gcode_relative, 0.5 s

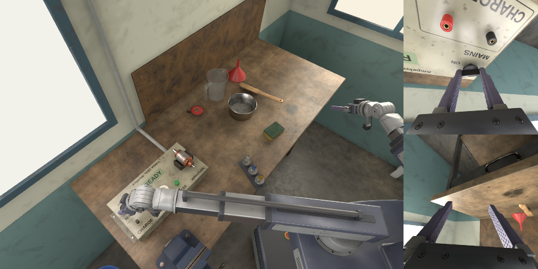R 632 -110 116, 71 8 -70, -11 99 0, 80. L 205 911 83, 18 53 -83, -95 32 0, 38. Camera -121 620 1010, 57 -3 -82, -6 -100 0

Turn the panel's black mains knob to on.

T2 G91 G1 X-0.2 Y0.5 Z0.0 A0.2 B0.0 C-19.9 S0.0
